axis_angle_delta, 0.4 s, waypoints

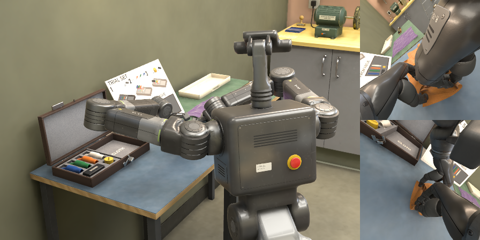R 414 110 21, 0 -1 -100, 87 50 0, 0, tips 15 41 125, 21 53 126, 4 49 125, -13 47 122, -28 49 109. L 493 140 19, 2 -2 -100, -67 74 -3, 45, tips 15 -17 124, 23 -77 125, 6 -77 125, -10 -40 66, -21 -39 60. Base. Camera -1264 649 862, 89 -26 -37, -29 -96 -2

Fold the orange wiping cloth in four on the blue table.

right position: 0.0 0.0 0.0; thumb: 0.6 4.2 -2.5; index: -0.3 -2.5 -1.3; middle: 0.1 -1.1 -0.6; ring: 0.0 0.1 0.0; little: 0.0 0.0 0.0
left position: 0.0 -0.1 1.0; gripper: 4.5; thumb: 0.0 0.1 0.0; index: 0.0 0.0 0.0; middle: 0.0 -0.1 -0.1; ring: 0.0 0.0 0.0; little: 0.1 0.1 0.0
base: 0.0 0.0 0.0
